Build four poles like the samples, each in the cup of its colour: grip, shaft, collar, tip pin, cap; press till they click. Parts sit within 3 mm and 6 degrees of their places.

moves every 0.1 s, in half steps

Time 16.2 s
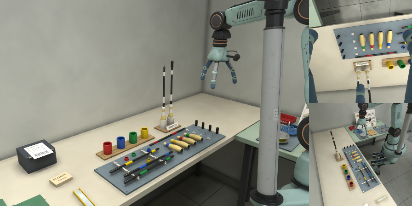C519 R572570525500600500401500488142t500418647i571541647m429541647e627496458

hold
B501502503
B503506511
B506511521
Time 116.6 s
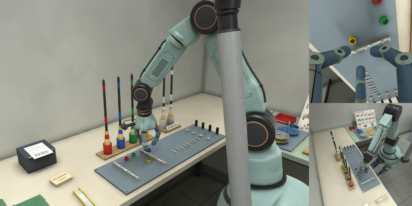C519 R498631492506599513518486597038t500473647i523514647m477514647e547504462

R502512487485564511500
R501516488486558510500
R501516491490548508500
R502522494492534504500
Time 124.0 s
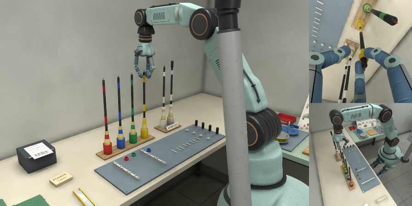C519 R493569546498600504436495576024t500473647i514507650m485507650e550508477

R504526498514502512500
R505526496515500513500
R503524495517500514500
R502524497519500515500
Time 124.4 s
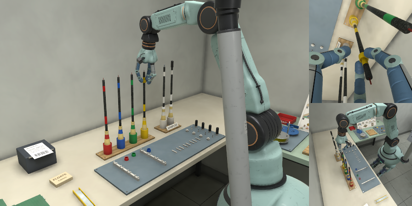C519 R494575546489598515437481575024t500473647i514507650m485507650e556503470

R502524497519500515500
R502524497519500515500
R502522497517500514500
R502522497517500514500
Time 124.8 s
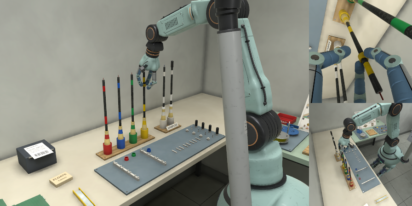C519 R494580546478593529440464572024t500473647i514507650m485507650e561499463

R504522498519500515500
R504522498519500515500
R502522497517500514500
R502522497517500514500
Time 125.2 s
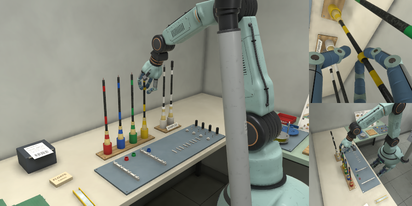C519 R494584546468585541445448565024t500473647i514507650m485507650e565497459

R502524497516498516500
R501524498516498516500
R503524499515500513500
R503528499515500513500
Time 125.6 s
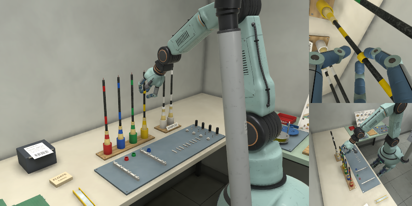C519 R494589545459576551451435558024t500473647i514507650m485507650e567496457

R501530498515500513500
R501532498513500513500
R501540498510500510500
R501552498507500507500
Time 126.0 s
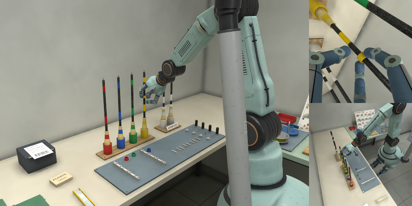C519 R494596545452566558457425551024t500473647i514507650m485507650e565497459

R500560500504500505500
R500564500
R500564500
R500562500
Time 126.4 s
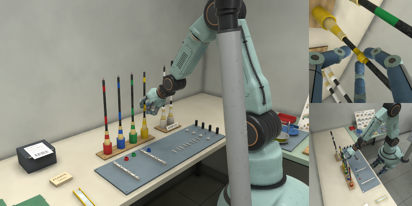C519 R494608545451564559459423549024t500473647i514507650m485507650e558501467

R500554500
R500544500
R500532500
R500522500
